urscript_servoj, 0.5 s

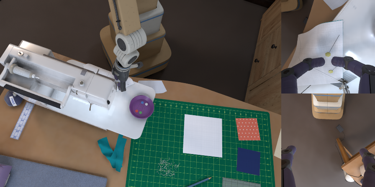R joints 135 -11 -99 92 -69 43 108, 284 16 366, 0 0 -100, 0 100 0, 126, tips 0 -74 146, 0 74 147. L joints 100 18 131 85 49 3 72, 373 549 94, 18 0 -98, 7 100 1, 11, tips 0 14 130, 0 -13 130. Torso joints 639. Camera 483 890 1001, -19 -26 -95, -90 43 6
servoj([2.3537, -0.1860, -1.7259, 1.6107, -1.1996, 0.7478, 1.8802]) # right
rq_move(0) # right
set_thumb([0.000, -0.074, 0.146]) # right
set_index([0.000, 0.074, 0.147]) # right
servoj([1.7518, 0.3175, 2.2823, 1.4784, 0.8623, 0.0568, 1.2500]) # left
rq_move(233) # left
set_thumb([0.000, 0.014, 0.130]) # left
set_index([0.000, -0.013, 0.130]) # left
set_torso([0.639])

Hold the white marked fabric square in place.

servoj([2.3598, -0.1865, -1.7257, 1.6052, -1.2023, 0.7560, 1.8751]) # right
servoj([1.7289, 0.3219, 2.2818, 1.4466, 0.8662, 0.0551, 1.2960]) # left
rq_move(232) # left
set_index([0.000, -0.014, 0.130]) # left
set_torso([0.637])
